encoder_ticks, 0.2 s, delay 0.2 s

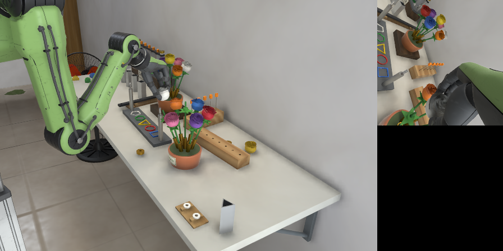R joints -2 2 140 -92 -27, 434 -181 1103, 22 -30 -93, 93 36 10, 35, tips 15 22 124, 23 72 126, 6 71 125, -10 43 56. Torso joints 881. Base. Camera -286 -899 1492, 69 57 -45, 65 -76 2
2030,2070,3646,1006,1743,35,15,22,124,23,72,126,6,71,125,-10,43,56,881,0,0,2048

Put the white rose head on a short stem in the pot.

1985,2040,3633,1058,1722,20,17,49,117,22,57,122,6,58,121,-10,43,56,881,0,0,2048
